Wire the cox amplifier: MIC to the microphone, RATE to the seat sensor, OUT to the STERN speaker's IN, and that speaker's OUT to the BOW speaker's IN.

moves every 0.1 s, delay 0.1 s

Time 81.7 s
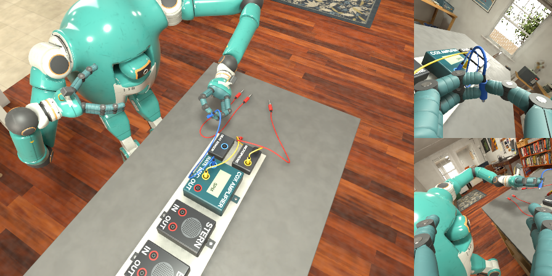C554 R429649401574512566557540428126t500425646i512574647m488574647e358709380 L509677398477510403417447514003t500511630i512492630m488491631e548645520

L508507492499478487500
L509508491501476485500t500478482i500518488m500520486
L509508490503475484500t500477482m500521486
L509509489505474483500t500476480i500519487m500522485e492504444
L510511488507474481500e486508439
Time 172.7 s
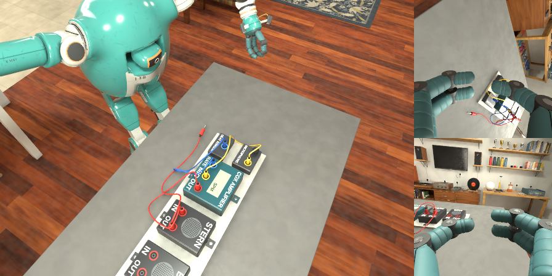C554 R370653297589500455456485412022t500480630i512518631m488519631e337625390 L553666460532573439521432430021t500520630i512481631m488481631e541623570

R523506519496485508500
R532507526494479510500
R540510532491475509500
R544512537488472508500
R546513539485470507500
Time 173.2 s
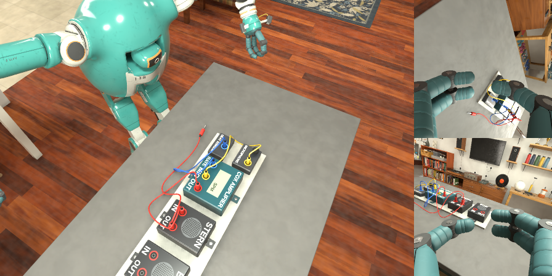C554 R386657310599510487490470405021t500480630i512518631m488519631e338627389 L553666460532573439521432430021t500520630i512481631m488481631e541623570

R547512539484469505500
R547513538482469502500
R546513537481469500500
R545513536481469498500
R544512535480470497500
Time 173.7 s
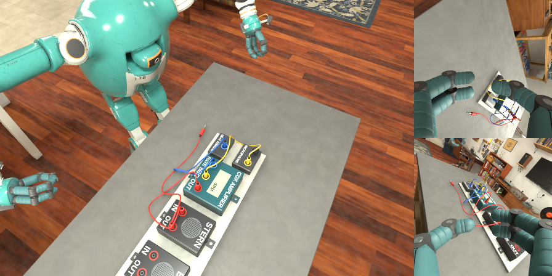C554 R414665335588521542545439435021t500480630i512518631m488519631e344639381 L553666460532573439521432430021t500520630i512481631m488481631e541623570

R543512535479471495500e523517484
R542512534480471493500e527516485
R541512533480471492500
R540512532479471491500
R540512532480472491500
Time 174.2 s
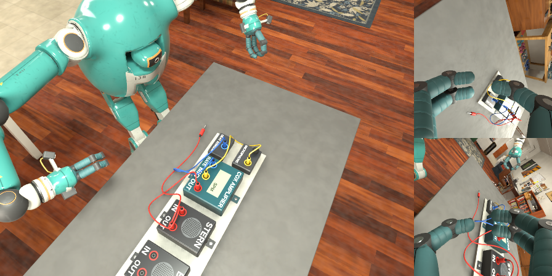C554 R437672354559535573555417495021t500480630i512518631m488519631e359649373 L553666460532573439521432430021t500520630i512481631m488481631e541622570

R539511532480472490500
R538511532480472488500
R538511531481472488500
R537511531481473488500
R536512531481472487500
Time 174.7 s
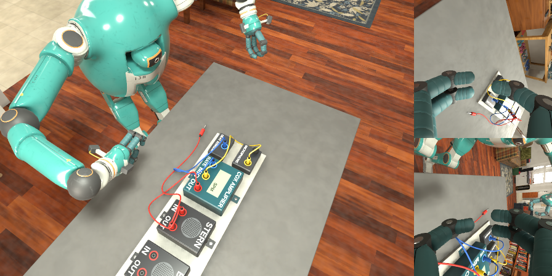C554 R458678372526555579524417550021t500480630i512518631m488519631e380654368 L553666460532573439521432430021t500520630i512481631m488481631e541622570

R535512530481472487500
R535512530482472487500
R534512529482472486500
R533512529482472486500
R532512529482473486500
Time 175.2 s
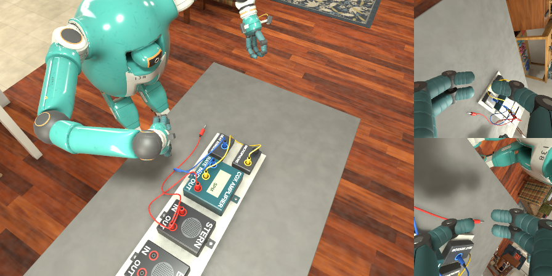C554 R476685388503577563469441574021t500480630i512518631m488519631e402655368 L553666460532573439521432430021t500520630i512481631m488481631e541622570

R531513528482472486500
R529513527482472487500
R528514526482472487500
R526515525482471487500
R524516523483472488500
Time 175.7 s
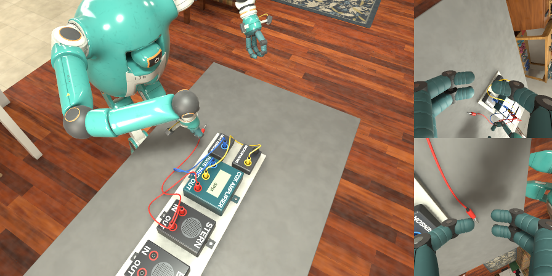C554 R492693402498594533421479558021t500480630i512518631m488519631e420655373 L553666460532573439521432430021t500520630i512481631m488481631e541622570

R519515519485476489500
R513514514487480491500
R509513509492487494500
R505512505496494497500
R502507502
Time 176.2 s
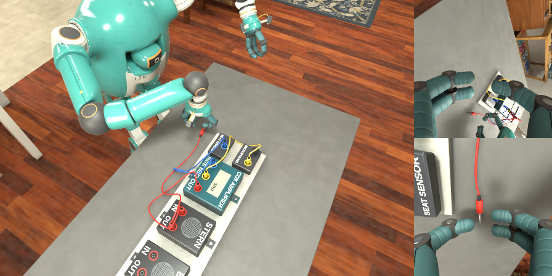C554 R499700408504599514405499532021t500480630i512518631m488519631e426655376 L553666460532573439521432430021t500520630i512481631m488481631e541622570

hold
R500500500500500500500
hold
R500501500
R500505500500502500500
R500511499500504500500
R499516499500504500500
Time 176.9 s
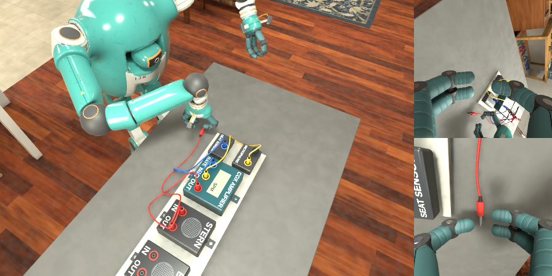C554 R499704408505599513406500534021t500480630i512518631m488519631e426657376 L553666460532573439521432430021t500520630i512481631m488481631e541622570

R499518499500504500500
R499518500500503500500
R500516500500502500500
R500513500
R500510500
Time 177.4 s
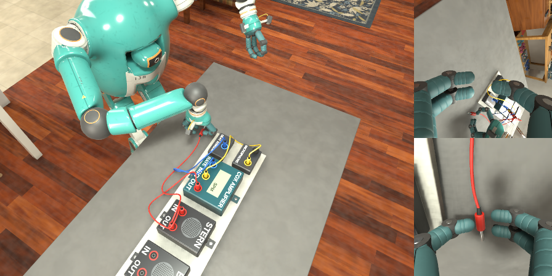C554 R499713408505599513408500538021t500480630i512518631m488519631e425662377 L553666460532573439521432430021t500520630i512481631m488481631e541622570

R500507500
R500505500
R500503500
hold
Ri500501501
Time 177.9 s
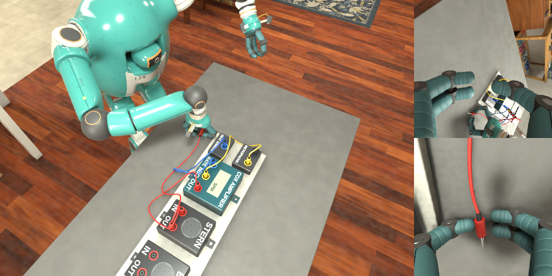C554 R499715408505599513408500538021t500480630i512518630m488519631e424663377 L553666460532573439521432430021t500520630i512481631m488481631e541622570

hold
Rt500504500i500497501m500496500
Rt500505500i500496501m500495500
Rm500495500
Rt500504500i500496501m500495500
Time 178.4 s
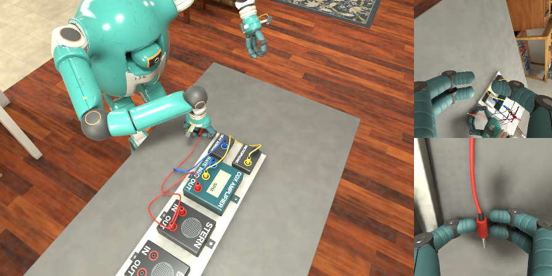C554 R499715408505599513408500538015t500484630i512515630m488515631e424663377 L553666460532573439521432430021t500520630i512481631m488481631e541622570

Rt500503500i500496501m500495500
Rt500498500i500496501m500499500
Ri500496501m500501500
Ri500496501
R500502500i500496501
